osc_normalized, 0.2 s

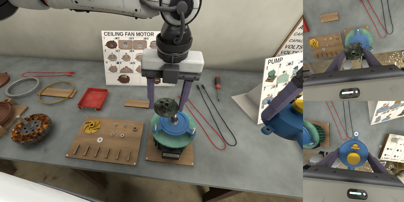R 451 -287 261, 0 0 -100, 15 -99 0, 108. L 415 46 247, 0 0 -100, 14 -99 0, 75. Base. Head 15 48. Camera 147 19 560, 65 18 -74, 26 -97 0

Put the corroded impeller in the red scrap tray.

[0.000, 0.000, 0.000, 0.000, 0.000, 0.000, -0.52, -0.105, 0.270, 0.004, 0.000, 0.000, 0.000, -0.02, 0.000, 0.000, 0.000, 0.000, 0.000]
